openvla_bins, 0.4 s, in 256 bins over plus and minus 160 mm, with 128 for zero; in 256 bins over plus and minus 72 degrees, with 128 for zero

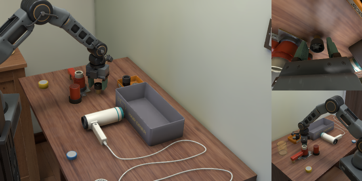R -176 -26 1736, -3 86 51, 94 20 -27, 56. Base. Camera 919, 3 -86 -51

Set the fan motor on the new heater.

128 128 128 128 127 128 94 128 128 128
